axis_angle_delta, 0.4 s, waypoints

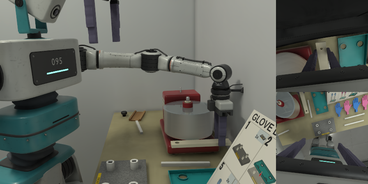R 300 56 1285, 0 0 -100, 0 -100 0, 128. L 623 301 885, 0 0 -100, 37 -93 0, 37. Base. Camera 685 -613 1281, -38 90 -22, 92 38 -5

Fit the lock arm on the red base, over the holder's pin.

right position: 0.0 0.0 0.0
left position: -2.6 3.4 12.0; rotation: -0.01 0.00 1.00 26.1; gripper: 2.7
base: 0.0 0.0 0.0
